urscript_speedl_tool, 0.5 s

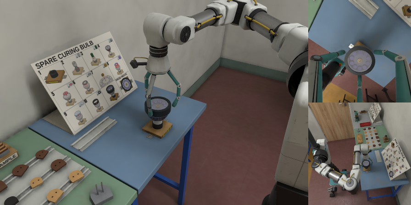R 15 526 740, 0 100 -1, 44 1 90, 106, tips 0 -60 200, 52 30 199, -51 30 199. Base. Camera 644, 0 57 82, 100 0 0

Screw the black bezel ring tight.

speedl(in_tool([-0.001, 0.000, 0.000, 0.00, 0.00, -1.58]), a=5)
rq_move(99)
set_thumb([0.000, 0.000, 0.000])
set_index([0.000, 0.000, 0.000])
set_middle([0.000, 0.000, 0.000])
set_base([0.000, 0.000, 0.000])
